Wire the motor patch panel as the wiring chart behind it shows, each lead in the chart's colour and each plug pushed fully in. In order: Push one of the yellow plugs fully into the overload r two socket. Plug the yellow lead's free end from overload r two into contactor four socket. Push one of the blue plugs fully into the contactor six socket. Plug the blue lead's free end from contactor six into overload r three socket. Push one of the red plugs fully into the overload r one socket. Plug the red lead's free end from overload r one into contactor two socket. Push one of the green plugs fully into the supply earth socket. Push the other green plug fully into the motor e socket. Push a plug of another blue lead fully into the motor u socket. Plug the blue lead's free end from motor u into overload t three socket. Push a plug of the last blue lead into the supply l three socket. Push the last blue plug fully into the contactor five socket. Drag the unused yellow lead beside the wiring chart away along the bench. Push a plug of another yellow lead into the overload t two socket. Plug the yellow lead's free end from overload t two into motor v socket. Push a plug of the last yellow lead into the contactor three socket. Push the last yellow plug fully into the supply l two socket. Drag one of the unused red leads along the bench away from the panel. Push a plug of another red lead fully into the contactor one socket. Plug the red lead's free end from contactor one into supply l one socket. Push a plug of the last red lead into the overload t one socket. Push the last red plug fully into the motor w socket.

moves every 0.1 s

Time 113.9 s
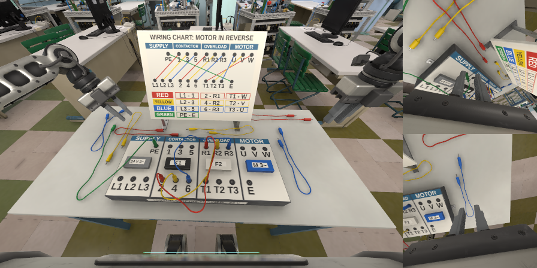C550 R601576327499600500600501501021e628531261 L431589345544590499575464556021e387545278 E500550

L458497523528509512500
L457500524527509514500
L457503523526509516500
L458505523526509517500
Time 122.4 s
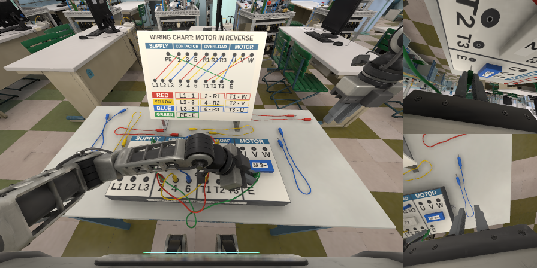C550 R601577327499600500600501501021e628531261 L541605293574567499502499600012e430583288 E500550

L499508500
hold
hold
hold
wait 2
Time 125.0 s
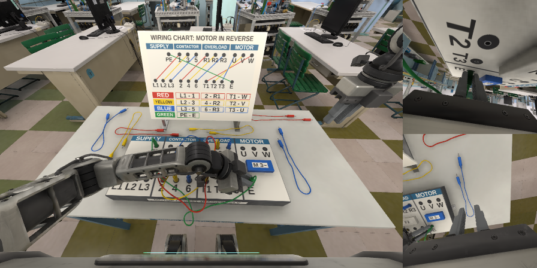C550 R601576327500600500600500501021e629531261 L542611294576565499502499600013e429586285 E500550

L500526500
L501501501500500501500
hold
hold
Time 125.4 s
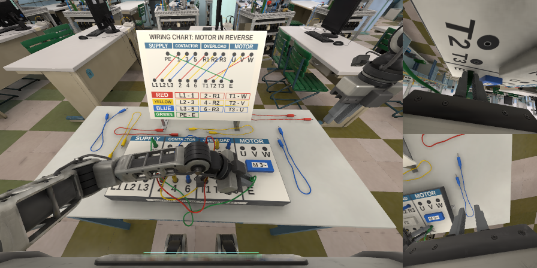C550 R601577327499600500600501501021e628531261 L541611293576565498503500600012e428586284 E500550

hold
hold
L501500501500500500500
hold
R500501500 L501499501
L501498501
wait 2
L500500500500500500500
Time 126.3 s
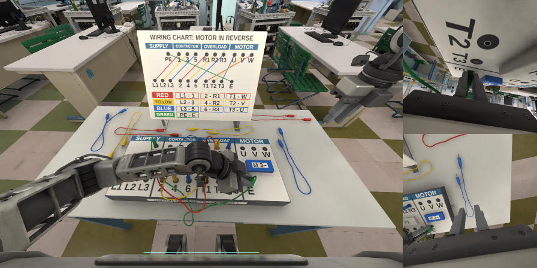C550 R601577327499600500600501501021e628531261 L541611293575566498503500600012e429586285 E500550

hold
hold
hold
L500500500500500500510
L500500500500500500509
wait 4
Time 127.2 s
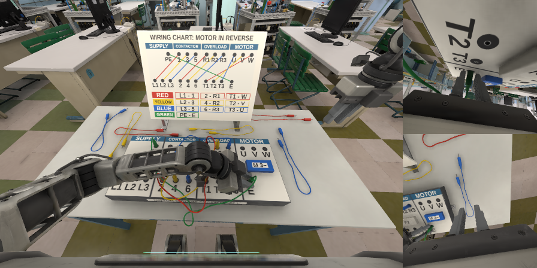C550 R601577327499600500600501501021e628531261 L541611293575566498503500600021e429585285 E500550

R499503505503500500500 L498496500
R498507512506501499500 L495491501
R497513522512502499500 L489485502501500500500
R496519532518502499500 L484480502502501501500
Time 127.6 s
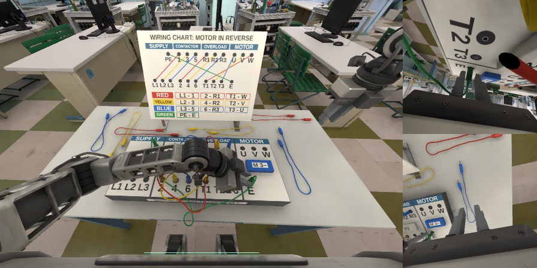C550 R600580332500600509600500500021e628532261 L539608294575566498503499600021e427584285 E500550

R496527541523503498500 L478472503504503502500
R496533546527504498500 L473466505506506504500
R495537545528504499500 L466466507509509507500
R495538541528503499500 L461470508511511509500
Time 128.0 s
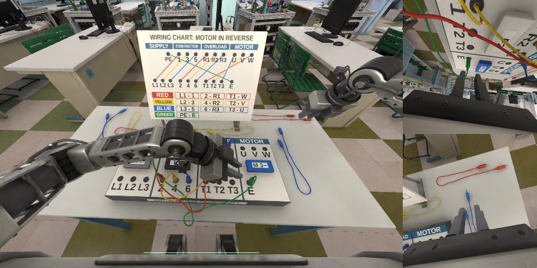C550 R599591348503592539600498495021e628536262 L529596295572569499509493599021e419574290 E500550

R496538532523502500500 L455478510512513509500
R496535522518502500500 L450485513512514510500
R498528512511501500500 L446491514511515510500
R498521506505500500500 L443495514511515510500
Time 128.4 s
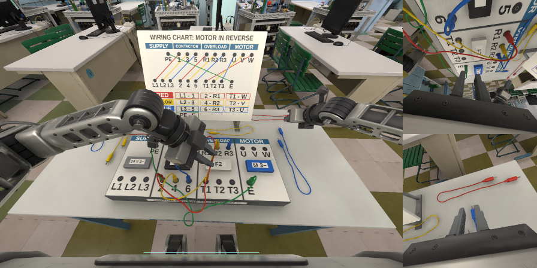C550 R597607360505576565600500492021e626543264 L507587300560580499532477592021e404561290 E500550

R500513502502500500500 L442498515511515510500
R500507501 L442498515510516510500
L442498515509516510500
L442498514508516510500
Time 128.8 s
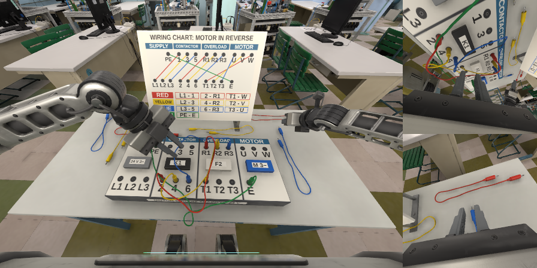C550 R597611361505574567600500492021e626544265 L482586306548588499556471578021e390552280 E500550

L442497514508517510500
L442497515508517511500
L442497515507517511500
L442497514506518510500
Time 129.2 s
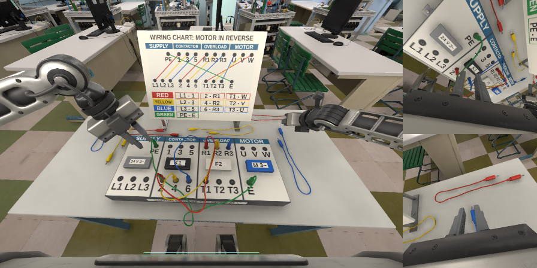C550 R597611361505574567600500492021e626544265 L460585311536593499574472561021e382546269 E500550

L443497514506518510500
L443497515505518510500
L442497515504518511500
L442497514504518511500
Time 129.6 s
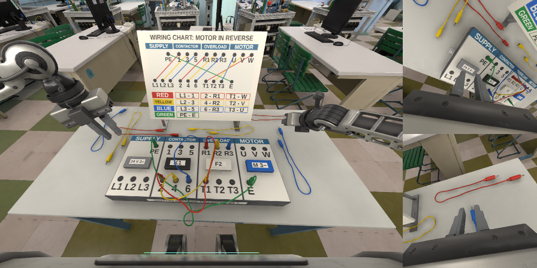C550 R597611361505574567600500492021e626544265 L432583318520598499592482534021e378542262 E500550

L443496514504518510500
L444495514503518510500
L452493513502515509500e498491497
L461490510501512508500e499493499
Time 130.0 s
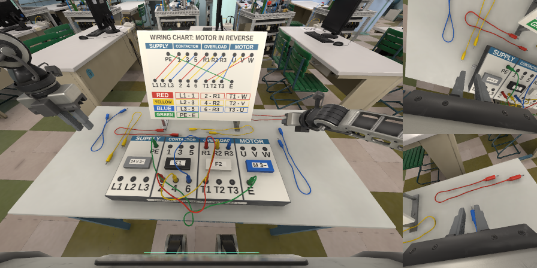C550 R597611361505574567600500492021e626544265 L409581323506600500599494510021e376539259 E500550

L474489507500509505500
L486490504500505503500
L494492502
L498495500500501501500
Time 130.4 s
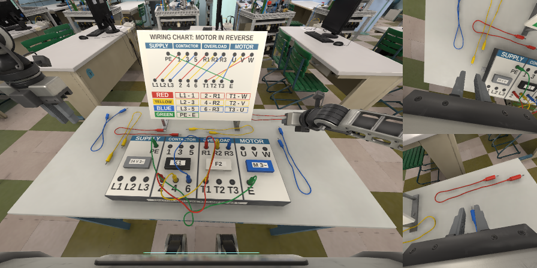C550 R597611361505574567600500492021e626544265 L401577325501600499600499501021e376537259 E500550

hold
hold
hold
R500505499
R500512499500499500500
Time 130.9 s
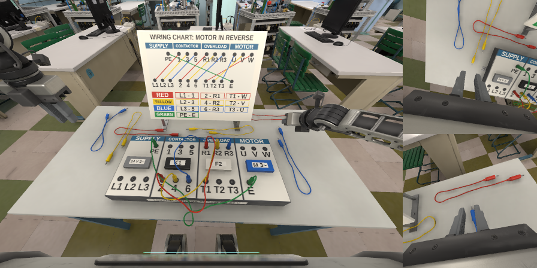C550 R597611361505574567600500492021e626545265 L401576325500600499600500501021e376537259 E500550

R500522499500498500500e497504505
R500528499500498500500
R500526500
R500522499500499500500
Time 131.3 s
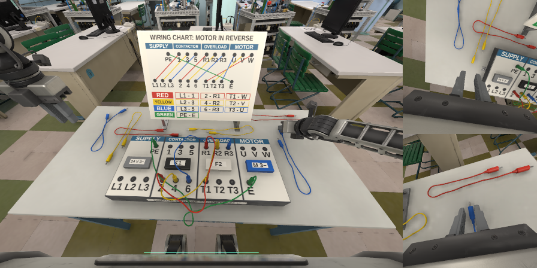C550 R597622361504574567600500494021e624548267 L401576325500600499600500501021e376537259 E500550

R500514499 L500500500
R500508500
hold
hold
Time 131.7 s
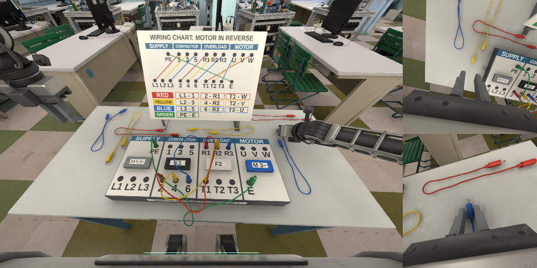C550 R597626361503574567600500495021e623550268 L401576325500600499600500501021e376537259 E500550

R500500499500500501479
hold
R500500500500500500500
hold
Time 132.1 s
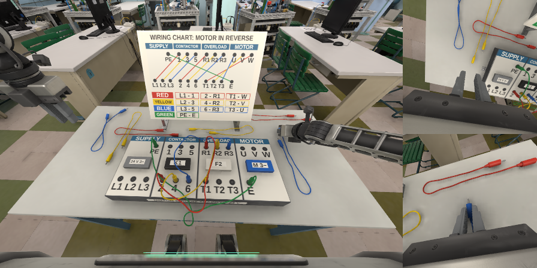C550 R597626361503574567600501495012e623549268 L401576325500600499600500501021e376537259 E500550

hold
hold
R500497500
R500493500
R498485499499500502500
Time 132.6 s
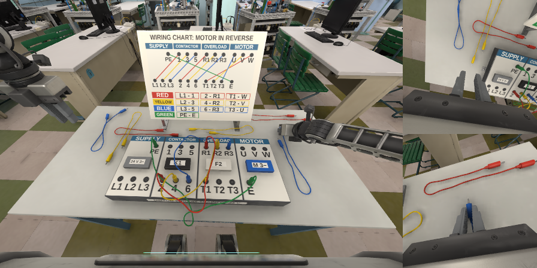C550 R597624360503575567600501495012e624549267 L401576325500600499600500501021e376537259 E500550

R495479497497501505500
R491473495493503509500
R487468492490504512500
R481465489486505517500
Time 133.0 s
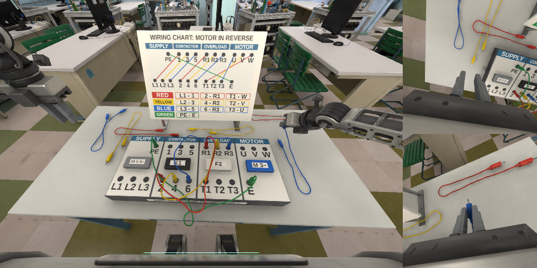C550 R592612358495581558598514489012e626543266 L401576325500600499600500501021e376537259 E500550

R476465486482507520500
R473465485479508522500
R471466484477509521500
R469470482476509520500
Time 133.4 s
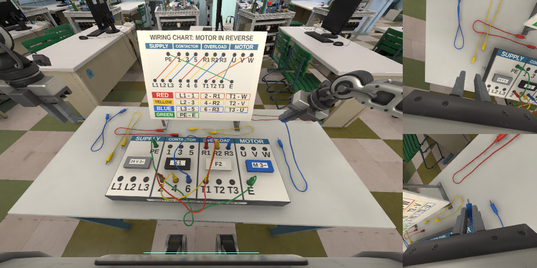C550 R581597351474591533588537469012e625539267 L401576325500600499600500501021e376537259 E500550

R466475480475509518500
R464482478474510517500
R461487477473510515500
R459494476472509513500e488499521
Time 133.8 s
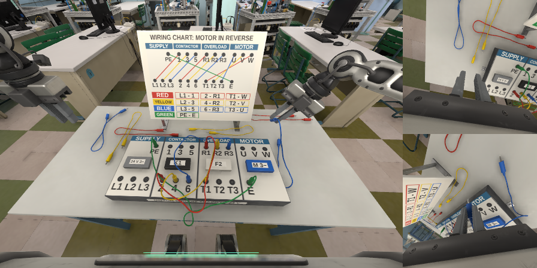C550 R565590341455589503572538443012e622538274 L401576325500600499600500501021e376537259 E500550

R458498476471509511500
R459503476470509510500
R462508477471508508500
R468515481474506506500
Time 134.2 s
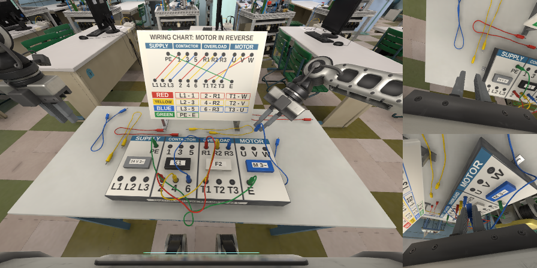C550 R548592331443577473560517422012e616540283 L401576325500600499600500501021e376537259 E500550

R475521484477504505500
R483525489483503503500
R490526494489502502500
R495522497495501501500
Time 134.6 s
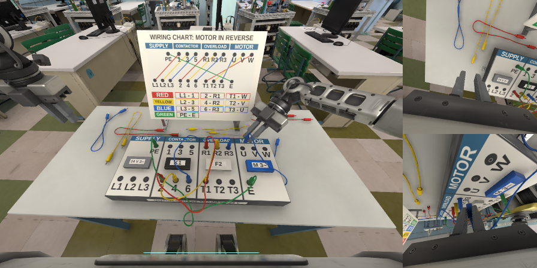C550 R542601327439568459557502418012e610547288 L401576325500600499600500501021e376537259 E500550

R499517499498501500500
R500510500
R500505500
hold
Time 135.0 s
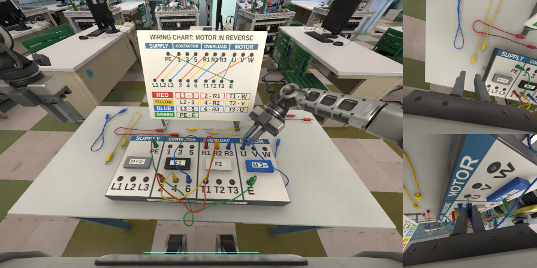C550 R542606327438567458556500417012e608549289 L401576325500600499600500501021e376537259 E500550

hold
R500500500
hold
hold
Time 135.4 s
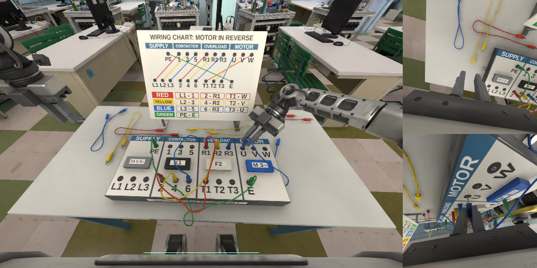C550 R542606327438567458556500417012e608550289 L401576325500600499600500501021e376537259 E500550

hold
R500501500501500498500
R500502500
R500504500
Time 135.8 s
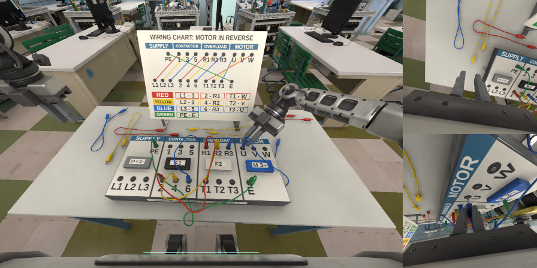C550 R542606327440568459556500417012e608549289 L401576325500600499600500501021e376537259 E500550

R501506500
R500506500
R500505500
R500506500
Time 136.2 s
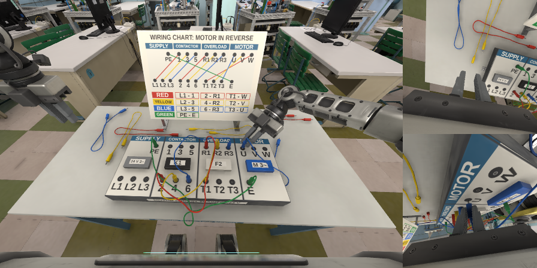C550 R542608327439568459556500417012e608550289 L401576325500600499600500501021e376537259 E500550

R500508500
R500510500
R500510500
R500511500
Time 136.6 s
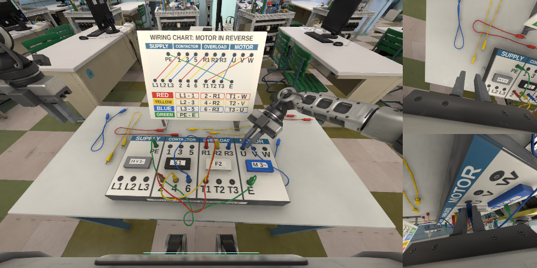C550 R542609327439567458556500417012e607551289 L401576325500600499600500501021e376537260 E500550

R500513500
R500514499
R500516499
R500518499
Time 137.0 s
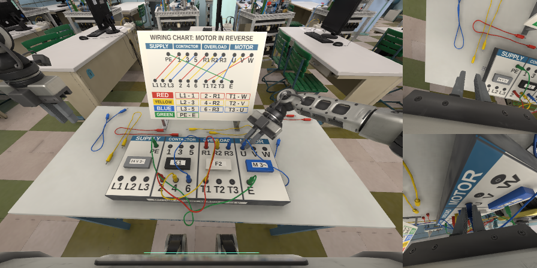C550 R542611327438567458556501417012e607552290 L401576325500600499600500501021e376537260 E500550

R500518500
R500519499
R500522499
R500524499
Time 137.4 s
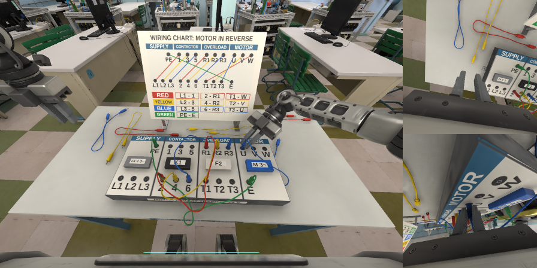C550 R542611328437566458557502418012e607553290 L401576325501600500600499501021e376537260 E500550

R500501502500500499500
hold
hold
hold
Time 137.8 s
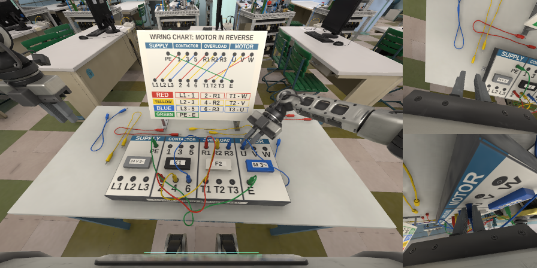C550 R542611327438566457557501418012e607553289 L401576325500600499600500501021e376537259 E500550

hold
hold
R500500502
R500499502
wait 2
R500499502500501500510
R500499502500501500509
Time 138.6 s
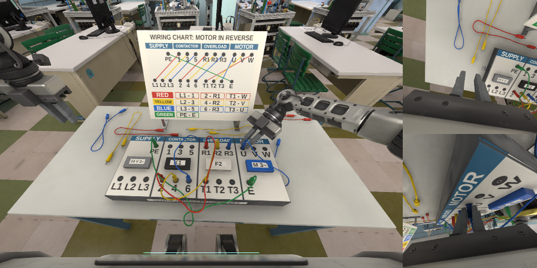C550 R542611327438566457557500418013e607553289 L401576325500600499600500501021e376537259 E500550

hold
hold
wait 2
R503497501
R505493503
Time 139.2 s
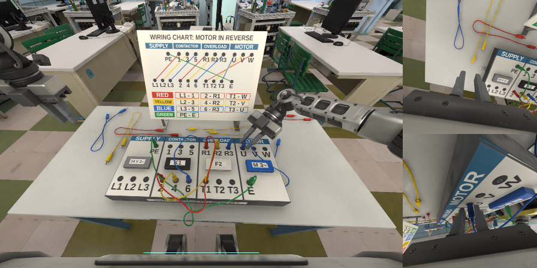C550 R542610328438566458556500417021e607552289 L401576325500600499600500501021e376537259 E500550

R509487506501500500500
R513482508503499498500
R518477510508499495500
R521473510513498492500
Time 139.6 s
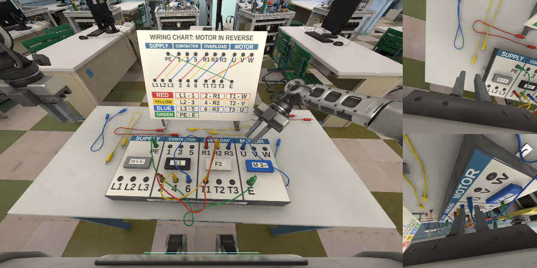C550 R548603331440570461557503418021e609548288 L401576325500600499600500501021e376537259 E500550

R525473510518497488500
R527476509522495484500
R529480510524494482500
R532485510524494481500
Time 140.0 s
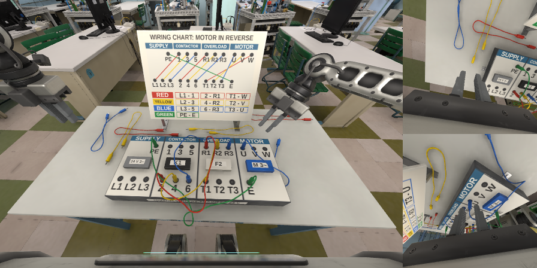C550 R557593335456587479563514424021e617538282 L401576325500600499600500501021e376537259 E500550

R536493511524494479500
R539500511523493478500e513488481
R538507511521493478500
R536513511520493477500
